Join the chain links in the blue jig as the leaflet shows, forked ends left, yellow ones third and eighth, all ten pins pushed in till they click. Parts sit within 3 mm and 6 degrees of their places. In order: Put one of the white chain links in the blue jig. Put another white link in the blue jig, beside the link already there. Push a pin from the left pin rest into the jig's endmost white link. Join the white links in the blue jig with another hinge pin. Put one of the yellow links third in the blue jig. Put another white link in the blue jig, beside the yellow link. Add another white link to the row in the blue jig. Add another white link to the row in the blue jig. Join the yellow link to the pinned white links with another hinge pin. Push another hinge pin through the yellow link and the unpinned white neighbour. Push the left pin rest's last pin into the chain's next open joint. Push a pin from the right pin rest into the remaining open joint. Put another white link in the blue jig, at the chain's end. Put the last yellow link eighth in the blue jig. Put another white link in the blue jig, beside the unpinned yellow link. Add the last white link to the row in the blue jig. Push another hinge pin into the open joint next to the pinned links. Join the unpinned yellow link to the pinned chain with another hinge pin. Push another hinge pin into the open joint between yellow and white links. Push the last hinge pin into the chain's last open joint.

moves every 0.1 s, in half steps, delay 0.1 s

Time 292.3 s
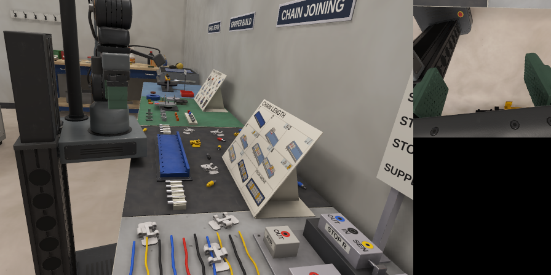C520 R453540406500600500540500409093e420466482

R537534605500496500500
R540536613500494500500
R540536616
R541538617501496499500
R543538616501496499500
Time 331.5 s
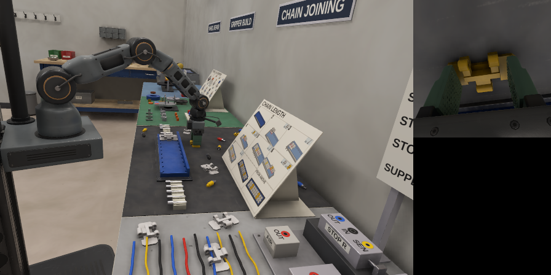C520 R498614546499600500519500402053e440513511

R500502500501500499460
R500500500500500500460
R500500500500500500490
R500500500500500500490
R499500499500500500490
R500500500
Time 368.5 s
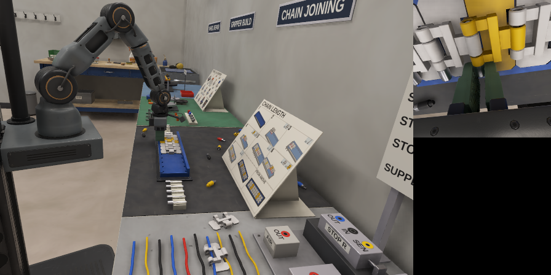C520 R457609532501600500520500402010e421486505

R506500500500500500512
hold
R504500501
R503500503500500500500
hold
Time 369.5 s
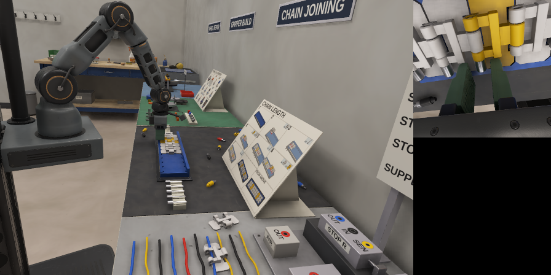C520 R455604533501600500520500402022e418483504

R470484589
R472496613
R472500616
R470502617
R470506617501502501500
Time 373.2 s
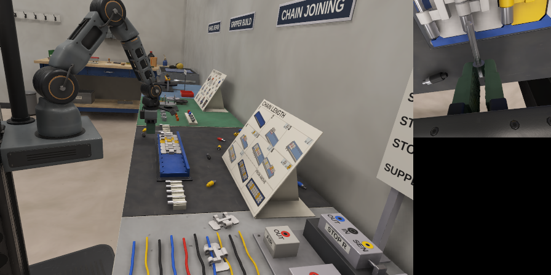C520 R445603532500600501519501402010e413480503

R510524422
R513530453
R514522477
R514508494
R517500503
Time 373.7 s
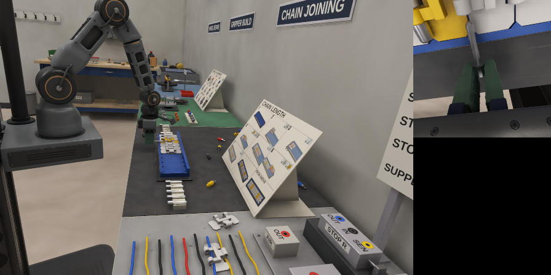C520 R448608520500600500520500402010e418481500

R517500503
R511500503
hold
R500500500
hold
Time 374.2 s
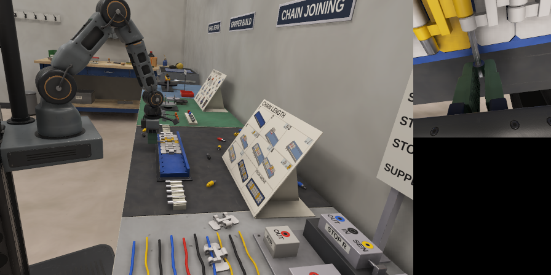C520 R451608521500600500520500402010e419482500

R503500500
R511500503
R523500506
R531498508
R533498507
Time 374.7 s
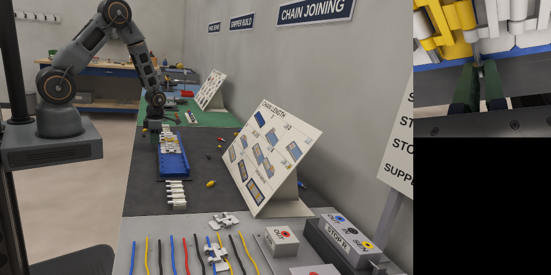C520 R454608522500600500520500402010e421483500

R533500507
R533500507
R527500507
hold
R501500501
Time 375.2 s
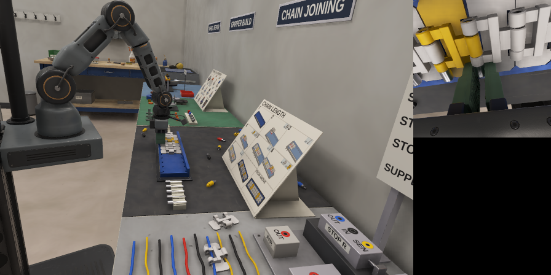C520 R459608523499600500520500402010e423485500

R494500500
R493500499
hold
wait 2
R500500500
R503500500500500500512
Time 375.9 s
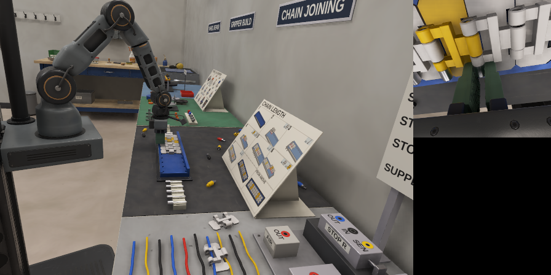C520 R459608523500600500519500402010e423485500

R504500501
hold
hold
hold
hold
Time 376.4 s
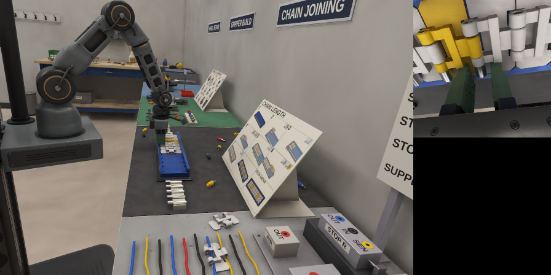C520 R459608523501600500519500402022e423485500

R497496500
R486478503
R476460513
R472464554
R472482596
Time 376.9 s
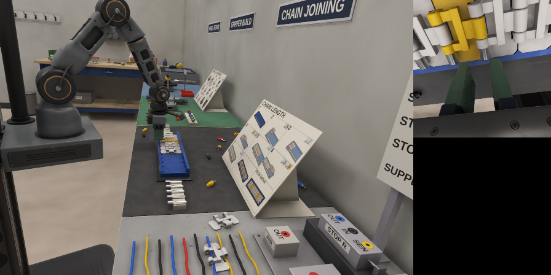C520 R455602527501600500519500402022e417481500

R470494620
R469496624
R470498623
R472502622
R472508624
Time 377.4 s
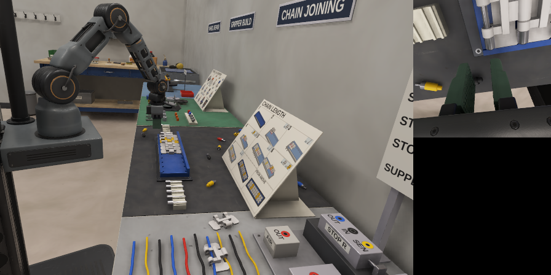C520 R448601560501600500520500402022e413488516

R472510624
R472512622
R475512613
R477510593
R483508568
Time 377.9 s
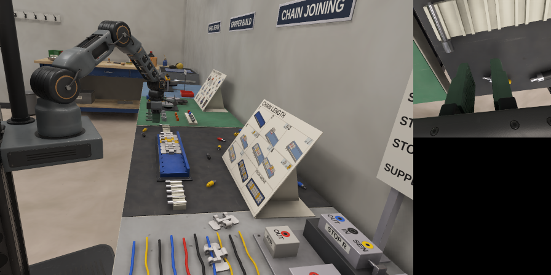C520 R441604590500600499520499402022e410502531

R492506537
hold
hold
R501498499
hold
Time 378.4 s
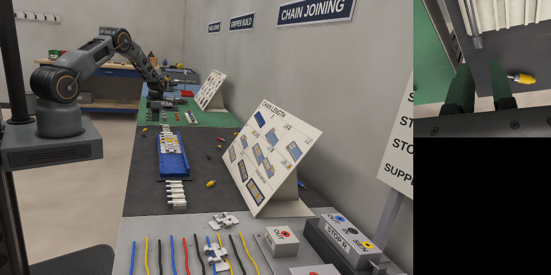C520 R440605595500600500520500402022e409505533

hold
R513514501
R524528504
R521536504
R513534501500500500478
R504522501
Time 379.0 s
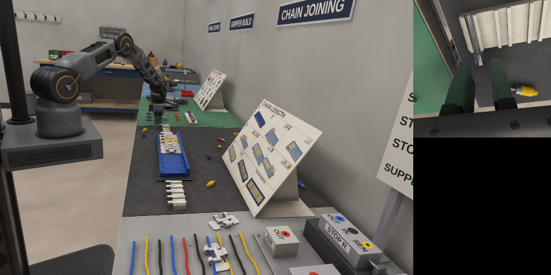C520 R444611595500600500520500402022e412511535

R501510501
R500502500
hold
hold
hold
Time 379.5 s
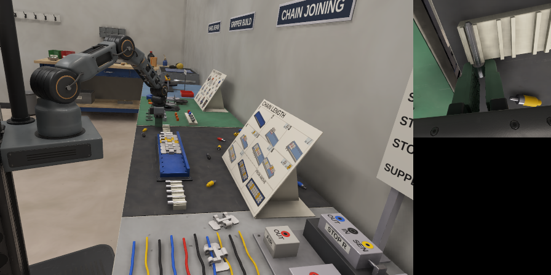C520 R444613596500600500520500402010e412512536

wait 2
R497472497
R493448487
R496448448
R501468408
R508484381
